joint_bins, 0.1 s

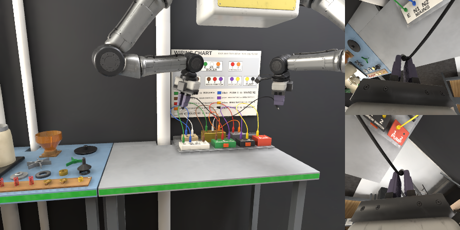R joints -48 22 -14 140 -12 -82 -21, 134 -262 243, 22 -19 -96, 70 -65 29, 11. L joints -4 44 -70 139 -1 -103 32, 137 186 244, 15 18 -97, -66 -71 -23, 11. Torso joints 665. Base. Camera -770 379 368, 97 -16 -19, -16 -99 0

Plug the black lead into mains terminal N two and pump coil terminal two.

130 129 138 128 144 133 132 0 131 124 130 127 128 135 134 0 127 128 128 128
